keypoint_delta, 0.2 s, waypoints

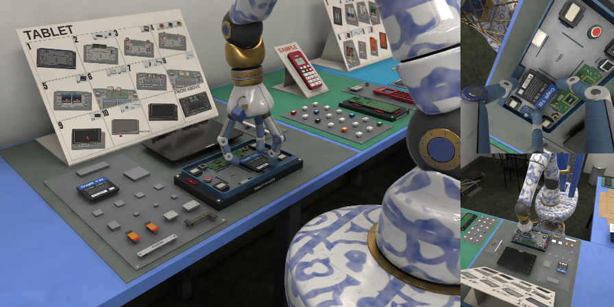R 49 385 758, 11 99 -9, -70 14 70, 68, tips 0 -42 144, 37 21 145, -37 21 144. Base. Camera 419, 0 45 89, 100 1 0

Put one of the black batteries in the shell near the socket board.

R500498500503500497497501503t500499501i500500502m499500502 B500500500
